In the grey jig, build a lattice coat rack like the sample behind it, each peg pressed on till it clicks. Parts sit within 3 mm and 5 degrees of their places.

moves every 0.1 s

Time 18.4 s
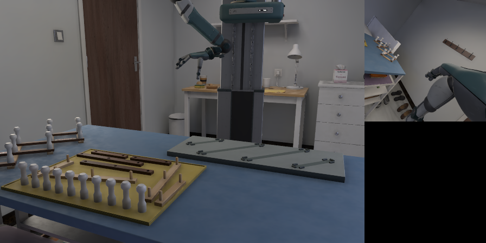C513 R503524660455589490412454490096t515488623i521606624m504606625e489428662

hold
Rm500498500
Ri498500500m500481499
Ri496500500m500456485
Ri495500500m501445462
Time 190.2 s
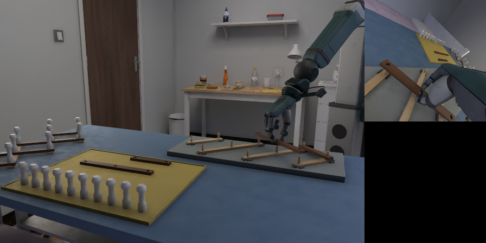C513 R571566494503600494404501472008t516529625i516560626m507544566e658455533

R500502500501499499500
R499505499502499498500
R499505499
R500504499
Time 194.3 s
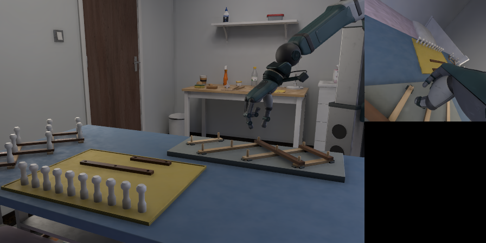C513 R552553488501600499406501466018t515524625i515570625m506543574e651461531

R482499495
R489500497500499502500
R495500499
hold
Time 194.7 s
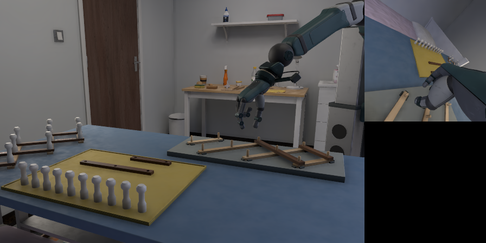C513 R546553487500600500406499465018t515524625i515570625m506543574e648465529

R500500500
hold
B500500501
B497500502
B492500505
B486500506
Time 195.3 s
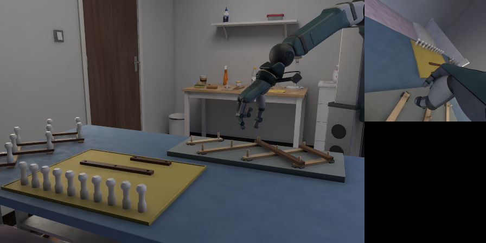C513 R547553485499600500407499463018t515524625i515570625m506543574e648465530

B480500507
B474500509
B468500511
B463500512
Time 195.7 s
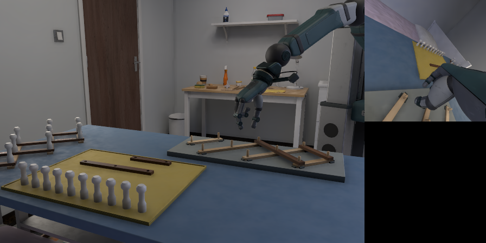C513 R544553486499600500409499459018t515524625i515570625m506543574e643465536

B458500516
B453500520
R500500499 B448500524
B444500527
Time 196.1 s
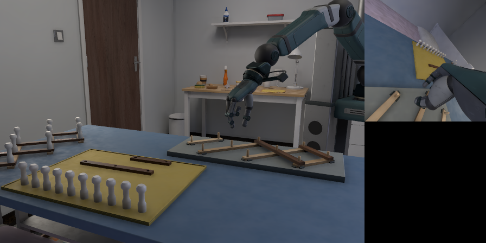C513 R538553491499600499412499452018t515524625i515570625m506543574e633465547

B440500531
B437500534
B434499538
B431499541
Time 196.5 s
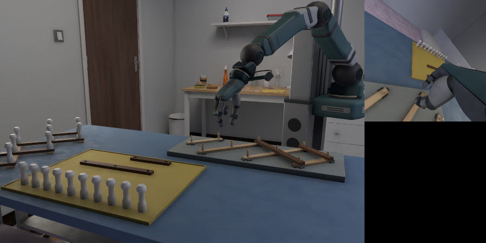C513 R529553496499600499417499444018t515524625i515570625m506543574e618465561

B429498542
R500500500 B427498543
B425498545
B424498545
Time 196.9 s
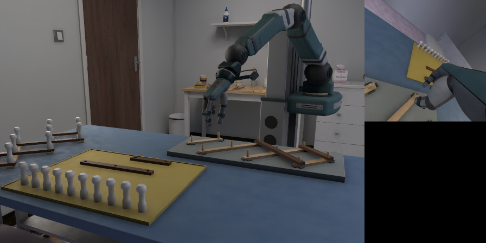C513 R520553499499600499425499434018t515524625i515570625m506543574e600465575

B424497546
B424497546
B424497544
B425497543
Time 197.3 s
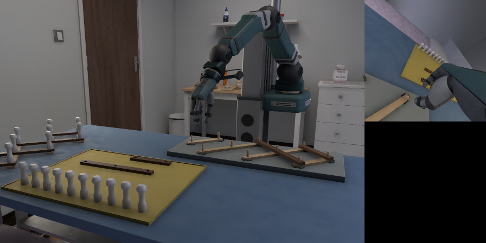C513 R510553501500600499434499425018t515524625i515570625m506543574e579465587

B426497543
B429497541
B431498539
B434498538
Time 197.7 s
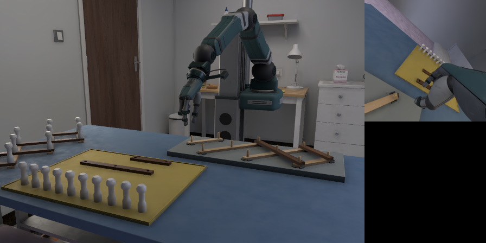C513 R500553502500600499444499417018t515524625i515570625m506543574e558465595

B437498537
B441498535
B444498532
B449498529
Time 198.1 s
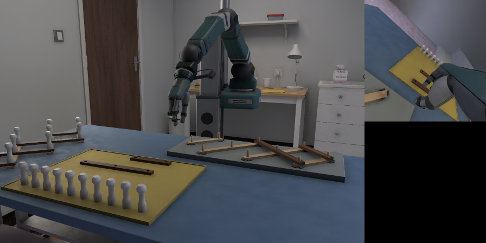C513 R491553502500600499453499412018t515524625i515570625m506543574e540465601

B453499526
B459499522
R500500500 B464499521
B469499519
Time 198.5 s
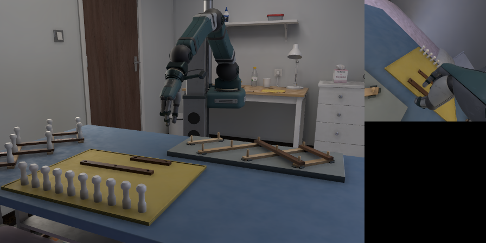C513 R485553501500600499459499409018t515524625i515570625m506543574e527465603

R500500500 B475499514
B481499510
B487500507
B492500504
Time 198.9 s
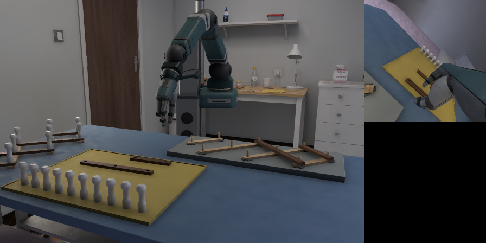C513 R482553500500600499462499407018t515524625i515570625m506543574e520465604

hold
hold
hold
R494500492 B500500500
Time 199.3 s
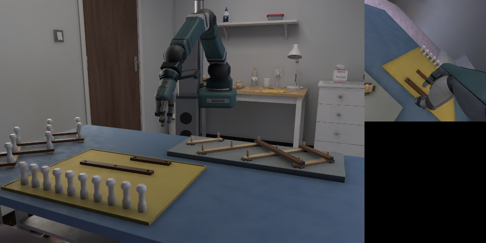C513 R481553500500600499462499407018t515524625i515570625m506543574e519465604

R487501483500501500500
R480505475
R477510471500501500500
R478520474500501500500
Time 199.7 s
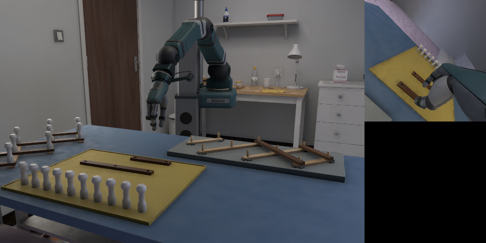C513 R474555491500600500461500408018t515524625i515570625m506543574e515476597

R482528479500501500500
R490530488
R496527496
R500520500
